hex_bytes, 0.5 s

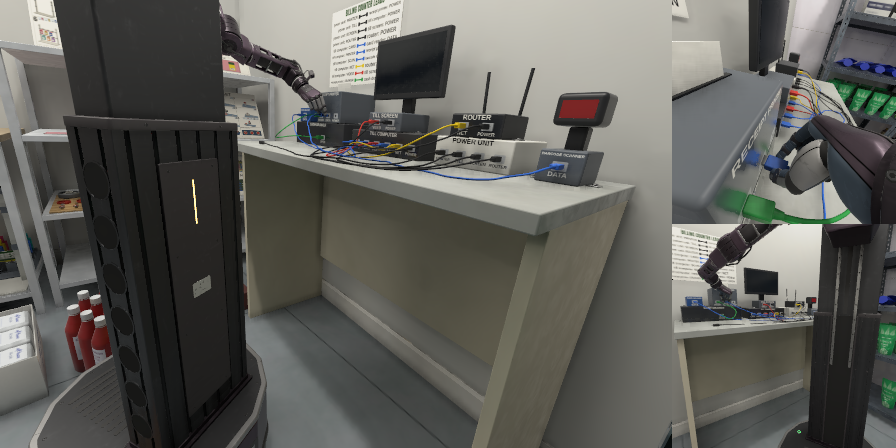R -51 -34 1225, 45 86 22, 48 -2 -88, 5, tips 12 26 104, 14 49 105, 6 38 53, -9 36 47, -19 35 42. Base. Camera 939, 2 31 95, 100 -6 0

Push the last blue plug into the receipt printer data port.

83A7F58227DE80884EFFF810802807800800800800800800800800800800800800800800800
